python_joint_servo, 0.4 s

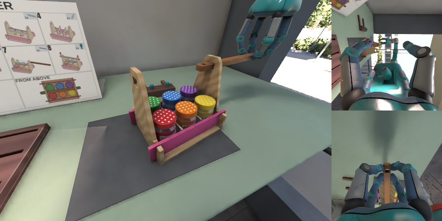R joints 71 93 -67 126 -82 83 87, 357 -373 123, 0 -1 -100, -79 61 -1, 19, tips 0 -15 122, 17 0 122, 0 17 122, -16 0 122. L joints 25 95 -42 111 12 57 -70, 388 290 214, 18 -98 -1, 70 12 70, 91, tips 0 53 123, 52 0 123, 0 -52 124, -53 0 123. Torso joints 397. Base. Head -24 38. Camera 156 -35 184, 72 -32 -62, -40 -92 0
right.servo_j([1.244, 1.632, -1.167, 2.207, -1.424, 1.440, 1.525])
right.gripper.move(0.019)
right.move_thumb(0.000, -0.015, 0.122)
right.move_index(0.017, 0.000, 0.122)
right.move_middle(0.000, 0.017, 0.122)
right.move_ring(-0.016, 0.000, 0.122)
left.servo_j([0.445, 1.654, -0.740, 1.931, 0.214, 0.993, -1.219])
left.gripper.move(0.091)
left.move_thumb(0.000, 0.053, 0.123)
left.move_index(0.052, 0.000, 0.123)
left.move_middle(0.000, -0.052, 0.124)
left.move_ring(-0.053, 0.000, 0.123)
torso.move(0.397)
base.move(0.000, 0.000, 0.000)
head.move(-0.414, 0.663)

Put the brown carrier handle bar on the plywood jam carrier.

right.servo_j([1.339, 1.441, -1.188, 2.298, -1.444, 1.483, 1.814])
right.gripper.move(0.005)
right.move_thumb(0.000, 0.014, 0.099)
right.move_index(-0.024, 0.000, 0.084)
right.move_middle(0.000, -0.022, 0.085)
right.move_ring(0.023, 0.000, 0.085)
left.gripper.move(0.092)
left.move_middle(0.000, -0.052, 0.123)
